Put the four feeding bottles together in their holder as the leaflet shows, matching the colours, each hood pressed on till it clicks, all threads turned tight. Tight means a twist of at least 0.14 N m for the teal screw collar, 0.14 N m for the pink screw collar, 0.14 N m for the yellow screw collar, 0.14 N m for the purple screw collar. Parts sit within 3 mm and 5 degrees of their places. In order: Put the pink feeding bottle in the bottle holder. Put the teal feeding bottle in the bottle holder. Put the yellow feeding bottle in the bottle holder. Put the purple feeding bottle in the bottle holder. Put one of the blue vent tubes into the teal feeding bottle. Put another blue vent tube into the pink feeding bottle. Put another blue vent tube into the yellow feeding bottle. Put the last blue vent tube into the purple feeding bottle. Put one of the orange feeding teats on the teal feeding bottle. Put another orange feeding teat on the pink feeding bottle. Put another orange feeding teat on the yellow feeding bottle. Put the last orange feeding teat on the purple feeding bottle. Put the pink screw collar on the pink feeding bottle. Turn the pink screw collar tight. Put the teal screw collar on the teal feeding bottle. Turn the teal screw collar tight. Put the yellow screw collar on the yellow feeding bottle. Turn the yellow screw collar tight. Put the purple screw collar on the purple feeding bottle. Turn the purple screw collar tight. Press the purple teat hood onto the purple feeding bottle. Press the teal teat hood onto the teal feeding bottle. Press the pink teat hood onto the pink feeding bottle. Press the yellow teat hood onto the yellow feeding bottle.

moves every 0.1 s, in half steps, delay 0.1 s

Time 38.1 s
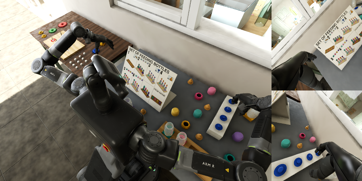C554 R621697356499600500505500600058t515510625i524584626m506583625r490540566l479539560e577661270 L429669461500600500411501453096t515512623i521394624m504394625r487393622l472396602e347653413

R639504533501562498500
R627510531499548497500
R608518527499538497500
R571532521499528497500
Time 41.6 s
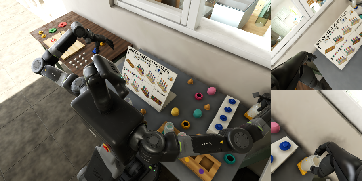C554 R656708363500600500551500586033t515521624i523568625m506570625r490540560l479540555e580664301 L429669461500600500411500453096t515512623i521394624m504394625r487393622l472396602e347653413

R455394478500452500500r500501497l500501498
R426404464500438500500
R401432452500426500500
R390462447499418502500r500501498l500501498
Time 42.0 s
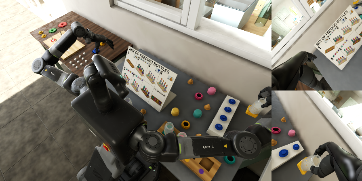C554 R646689358501600500519500598033t515521624i523568625m506570625r490541557l479541552e581656295 L429669461500600500411500453096t515512623i521394624m504394625r487393622l472396602e347653413

R390486447499412502500
R399498451501410503500e497500464
R408502456501410503500
R413502459498410504500
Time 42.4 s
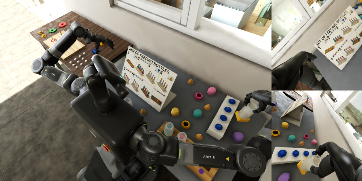C554 R625685349501600501461500592033t515521624i523568625m506570625r490542556l478542551e580658282 L429669461500600500411500453096t515512623i521394624m504394625r487393622l472396602e347653413

R414504462498410504500
R418502462499410502500
R423504462499412502500e498498495
R429502463499416502500e500476491
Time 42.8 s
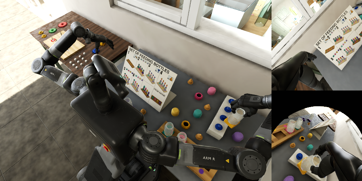C554 R609685341501600501415500553033t515521624i523568625m506570625r490542556l478542551e580659280 L429669461500600500411500453096t515512623i521394624m504394625r487393622l472396602e347653413

R431502464497420501500e500452484
R429502463499420502500e496430475
R426504460498420504500e492428473
R419502453498416504500e488426473 Le502496501
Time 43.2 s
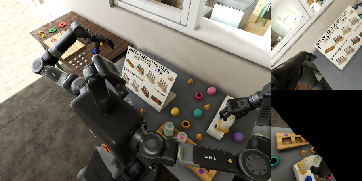C554 R595685335501600501400501501033t515521624i523568625m506570625r490542556l478542551e579651276 L429669461500600500411500453096t515512623i521394624m504394625r487393622l472396602e347653413

R412502449499412502500e484432471
R405504441499412502500e479436463
R401504432497414501500e477452458
R395510422497418501500e475468450
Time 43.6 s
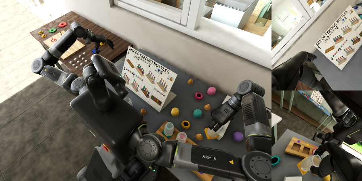C554 R577685324500600501417501445033t515521624i523568625m506570625r490542556l478542551e576638270 L429669461500600500411500453096t515512623i521394624m504394625r487393622l472396602e347653413

R397520421499426502500e477486451
R416554433498438504500e486506463
R439582453499450502500e497522485
R468586476499466502500e504518502
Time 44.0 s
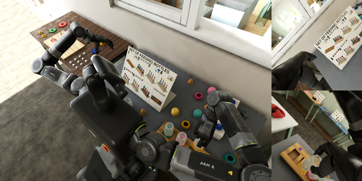C554 R558691311500600500452500412033t515521624i523568625m506570625r490542556l478542551e572635260 L429669461501600500411501453096t515512623i521394624m504394625r487393622l472396602e347653413

R489566492499480502500t500521495r499501500
R500536500
R500516500
R502504501500500500500
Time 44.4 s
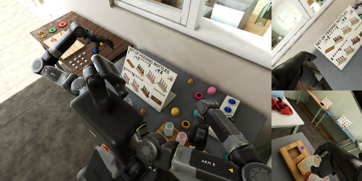C554 R555702309500600500463500407033t514521624i523568625m506570625r490543556l478542551e573638261 L429669461500600500411500453096t515512623i521394624m504394625r487393622l472396602e347653413

hold
hold
hold
hold
hold
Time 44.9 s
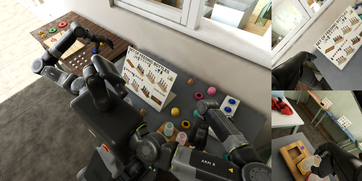C554 R555702309500600500463500407033t514521624i523568625m506570625r490543556l478542551e573638261 L429669461500600500411500453096t515512623i521394624m504394625r487393622l472396602e347653413

R504504502
hold
Rt503521495m500490496
hold
hold
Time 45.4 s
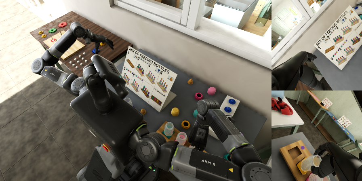C554 R556702309500600500463500407033t515521624i523568625m506570625r490543556l478542551e573638261 L429669461500600500411500453096t515512623i521394624m504394625r487393622l472396602e347653413

hold
R503508499
R504512497
R504514497500502500500
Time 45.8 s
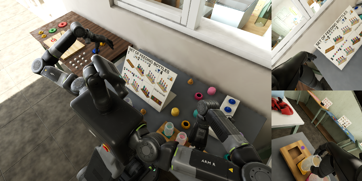C554 R556703309500600500463500407033t515521624i523568625m506569624r490543556l478542551e573638261 L429669461500600500411500453096t515512623i521394624m504394625r487393622l472396602e347653413

R501514498e500510496
R502514501e502516496
R502514501
R502512501
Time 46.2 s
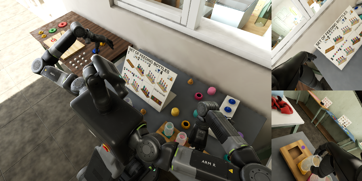C554 R556705308500600500463500407033t515521624i523568625m506569624r490543556l478542551e573641261 L429669461501600500411501453096t515512623i521394624m504394625r487393622l472396602e347653413

R500512500
R502514501
R502514501
R502514501
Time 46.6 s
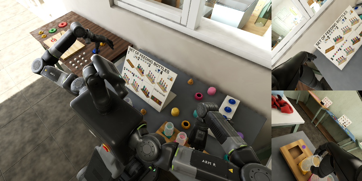C554 R556708308500600500463500407033t515521624i523568625m506569624r490543556l478542551e573642261 L429669461500600500411500453096t515512623i521394624m504394625r487393622l472396602e347653413

R500510500
hold
R502504501t500521495m500490497
hold
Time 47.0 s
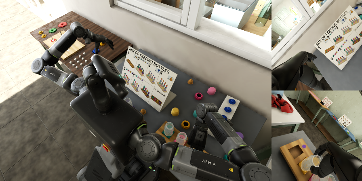C554 R556709308500600500463500407033t515521624i523568625m506569624r490543556l478542551e573642262 L429669461500600500411500453096t515512623i521394624m504394625r487393622l472396602e347653413

hold
Rt501516497i499492499m500492498
Rt501505499i500497499m500497499
Rt500499500i500501500m500501500
Rt500499500i500501500
Rt500499500i500502500m500502500
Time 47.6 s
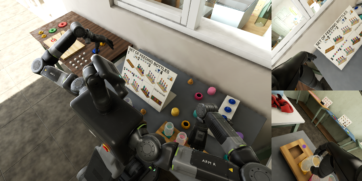C554 R556709308500600500463500407036t515519624i524569626m506571625r490543556l478542551e573642262 L429669461500600500411500453096t515512623i521394624m504394625r487393622l472396602e347653413

Rt500498500i500503500m500502500
Rt500495500i500507500m500506500r500499501l500499501
R502496501t500490500i500513500m500511500r500497503l501497503
R500476500500502500500t500493500r500498506l500499504
R492458507500504500500r500499504l500499503
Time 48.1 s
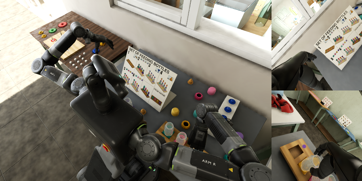C554 R556709308500600500463500407048t515514625i524577626m506577625r490541557l478540552e573642262 L429669461500600500411500453096t515512623i521394624m504394625r487393622l472396602e347653413

R467448527500508500500r500500503l501500505
R439452553500510500500r500500502l501499504e512446566
R413470575500514500500r500500502l501500504e516434604
R397490587499518502500r500500502l500500502e513434626
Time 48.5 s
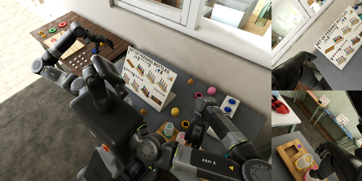C554 R550699313500600500458500409058t515510624i524583626m506583625r490540562l479539557e574637266 L429669460500600500411500453096t515512623i521394624m504394625r487393622l472396602e347653413

R391500591499522502500r500500502e507446634
R391504591501524503500r500500502e496462637
R389502590502528501500r500500502e484466633
R389502590502530501500e476472626
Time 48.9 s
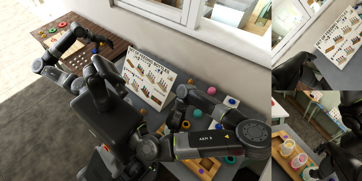C554 R529697331501600499447500415058t515510624i524583626m506583625r490540565l478539559e576626293 L429669461500600500411500453096t515512623i521394624m504394625r487393622l472396602e347653413

R392502589502532501500e467476619
R391502591503532504500e461484613
R389502590503532504500e452486608
R392502589504530502500e452506604
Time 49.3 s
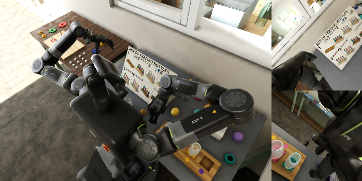C554 R508697349501600499430500428058t515510624i524583626m506583625r490540566l478539559e571622318 L429669461500600500411500453096t515512623i521394624m504394625r487393622l472396602e347653413

R392502589502528501500e451520601
R391502591504526502500e455546599
R389504590504522502500e451564598
R390506588503518504500e438562596
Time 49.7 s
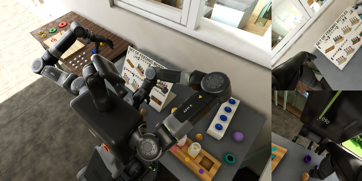C554 R487696367501600499418501443058t515510624i524583626m506583625r490540566l478539559e561625339 L429669461500600500411500453096t515512623i521394624m504394625r487393622l472396602e347653413

R398512583501514503500
R413522571502512501500e429536571
R445538545502510501500e460548544
R478544520e486552522
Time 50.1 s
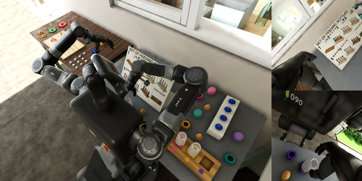C554 R467698383501600499413500451058t515510624i524583626m506583625r490540566l478539559e549636357 L429669461500600500411500453096t515512623i521394624m504394625r487393622l472396602e347653413

R497532505e498534508
hold
hold
hold
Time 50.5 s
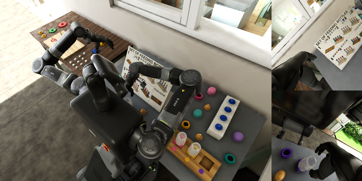C554 R464704386500600499411500453058t515510624i524583626m506583625r490540566l478539559e547643360 L429669461500600500411500453096t515512623i521394624m504394625r487393622l472396602e347653413

hold
hold
R502502496
hold
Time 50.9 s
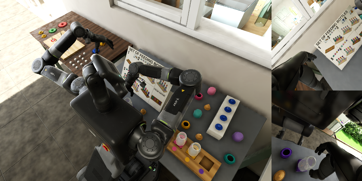C554 R463704386500600500412500453058t515510624i524583626m506583625r490540566l478539559e547643360 L429669461501600500411500453096t515512623i521394624m504394625r487393622l472396602e347653413

hold
hold
R501518498t500504500i500496500m500496500e502516501
R502534496t500505500i500495500m500495500e504540502
R504542497e504556502
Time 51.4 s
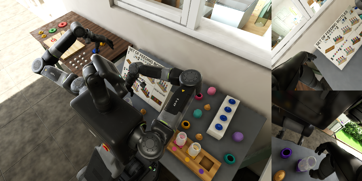C554 R463705386500600500412500453057t515510624i524583626m506582625r490540566l478539559e547644360 L429669461501600500411500453096t515512623i521394624m504394625r487393622l472396602e347653413

R503538499t500504500i500495500m500495500e502552501
R500524500t500504500i500495500m500496500e500538500
Rt500504500i500494500m500496500e500524500
Rt500504500i500494500m500496500e500516500
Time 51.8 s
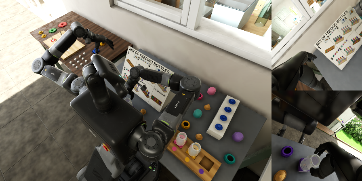C554 R464712386500600500412500453045t515516624i524576626m506576625r490540566l478539559e548655360 L429669461500600500411500453096t515512623i521394624m504394625r487393622l472396602e347653413

Rt500504500i500494500m500496500
Rt500504500i500494500m500496500e497512501
Rt501500500i500499500m500496501e498516499
Rm500496500
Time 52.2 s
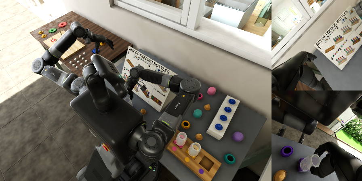C554 R463712386500600500412500453036t515519625i524570626m506571625r490540566l478539559e548659359 L429669461501600500411500453096t515512623i521394624m504394625r487393622l472396602e347653413

Rm500495500
Rt500502500i500497500m500499500
Rt500510499i499494499m500497499r500500499
Rt500517497i499492498m500495498r500500497l501500497
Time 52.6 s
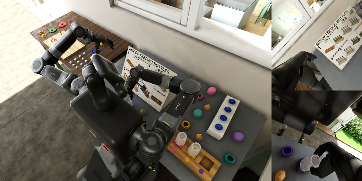C554 R463712386500600500411500454036t515518625i524570626m506568626r490540566l478539559e548660359 L429669461500600500411500453096t515512623i521394624m504394625r487393622l472396602e347653413

Rt501521495i499490497m500492497
Rt501516497i499492498m500494498r500500497
Rr500500497l501500498
Rt501514497l501500498
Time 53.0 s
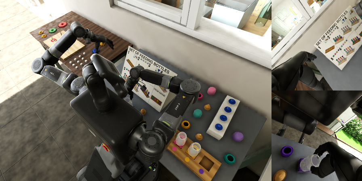C554 R463712386500600500411500453033t515520624i524569626m506568625r490540563l479539557e548660359 L429669461500600500411500453096t515512623i521394624m504394625r487393622l472396602e347653413

Rr500500497l500500498
Rr500501497l500500498
hold
R503498499t502515497r500501498l500501498
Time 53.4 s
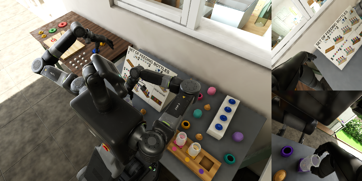C554 R463712386500600500411500453033t515520624i524569626m506567625r490540559l479539554e548660359 L429669461500600500411500453096t515512623i521394624m504394625r487393622l472396602e347653413

R503482499500502500500
R503456499500504500500
R501420498502508501500r500501498l500501499
R502392496500514500500e506432497
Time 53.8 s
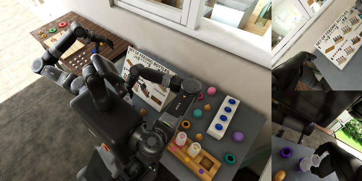C554 R464706386500600500411500455033t515520624i524569626m506567625r490541558l479540552e549659359 L429669461500600500411500453096t515512623i521394624m504394625r487393622l472396602e347653413

R509374491500518500500t501516497i499491498r500501499l500501499e514418487
R519372483500520500500t501518496i499490497m500492497r499502499e520414477
R540380465500524500500t502520495i499489497
R563400448500526500500t502521495m500491496
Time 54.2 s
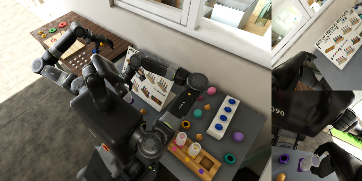C554 R466681384500600501406500467033t515520624i524569625m506567625r490543556l478542551e552645356 L429669461501600500411500453096t515512623i521394624m504394625r487393622l472396602e347653413

R584432430500530500500
R599460420500534500500e585478382
R607484413497538501500e588490357
R608494411497540501500e579500340
